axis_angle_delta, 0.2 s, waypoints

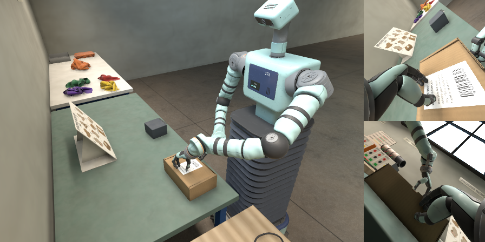R 390 -42 832, 75 33 -57, 52 23 82, 17, tips 13 24 105, 18 54 105, 3 53 104. L 514 22 873, 1 0 -100, -58 82 -1, 34, tips 12 -17 104, 17 -62 105, 1 -66 106. Base. Camera 807 742 1576, -33 -80 -50, -91 40 -4

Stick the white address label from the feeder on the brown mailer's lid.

right position: 0.2 0.1 -0.1; rotation: 0.10 0.99 -0.03 0.2; gripper: 1.8; thumb: 0.0 -0.1 0.0; index: 0.0 -0.1 0.0; middle: 0.0 0.2 0.2
left position: -2.3 -0.4 -0.3; rotation: 0.10 0.92 -0.38 0.7; gripper: 3.2; thumb: 0.0 0.0 0.0; index: 0.1 0.0 0.0; middle: 0.2 0.3 -0.1
base: 0.0 0.0 0.0
